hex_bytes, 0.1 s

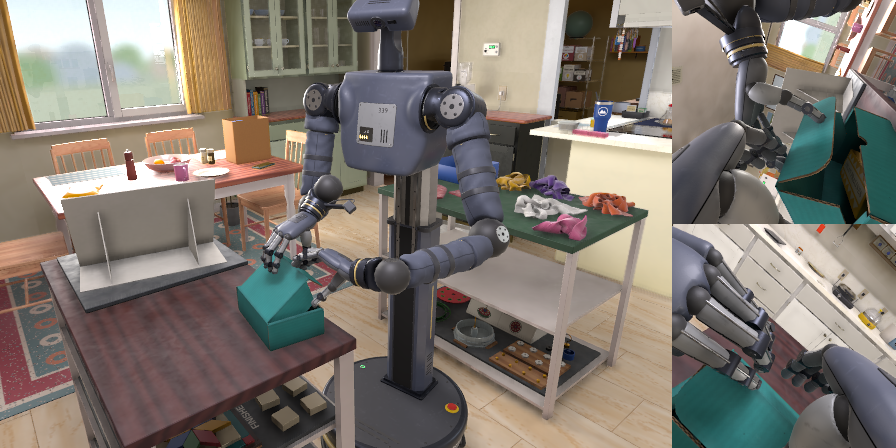R -126 501 1075, -19 97 -18, -69 -26 -67, 81, tips 15 -1 125, 21 95 125, 4 95 125, -13 95 121, -28 97 106. L -74 509 1003, -77 62 14, 35 59 -73, 86, tips 14 4 125, 21 -97 126, 4 -97 126, -12 -95 123, -28 -95 107. Base. Camera 1468, -1 34 94, 100 2 0

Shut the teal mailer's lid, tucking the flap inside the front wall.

7FC80080180080080028280080080080080080080080080080080080080080080076F85D8A578A8728350008008008008008008008008008008007E87FF800800800800800800
